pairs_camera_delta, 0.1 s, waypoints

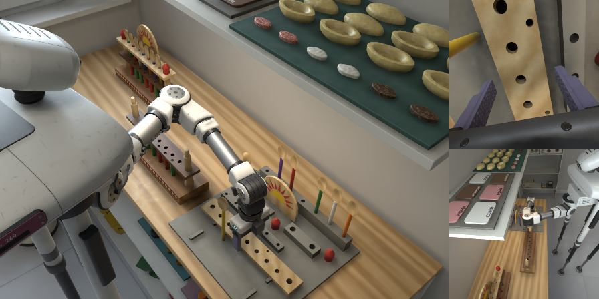R 71 264 1254, 0 72 69, 77 -44 46, 76. Base. Camera 1101, 0 -72 -69

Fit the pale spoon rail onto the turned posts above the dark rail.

position x=+0 y=+11 z=+11 rotation rx=+0.1 ry=+0.4 rz=+0.3 | base forward=-1 left=+0 turn_left=+0.0
